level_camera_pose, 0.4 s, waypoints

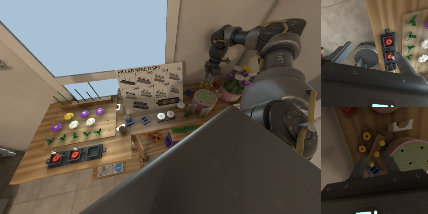R 351 510 623, 11 99 2, 26 -1 -97, 48. L -606 447 41, 0 100 0, 24 0 97, 110. Base. Head -34 54. Camera 650, 0 81 59, 100 0 0
R588627406511599502526499403048 L349612260500600500524500597110 B500500500 E500500

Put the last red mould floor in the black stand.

R619635429555582516528500404048 L348612260
